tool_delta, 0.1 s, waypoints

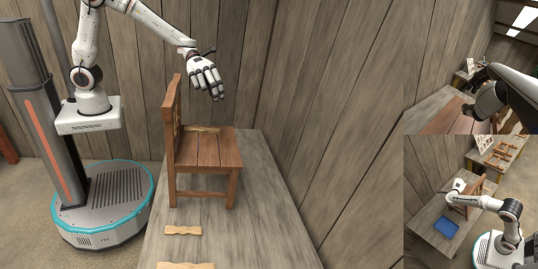R 72 324 811, 37 85 -37, 14 -45 -88, 42, tips 21 34 177, 34 98 178, 9 98 178, -14 57 94, -30 55 84. Base. Camera 780, 2 53 85, 100 -4 0

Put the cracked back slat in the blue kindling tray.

R475455534523478509501t500500500r500500500l500500500 B500501500
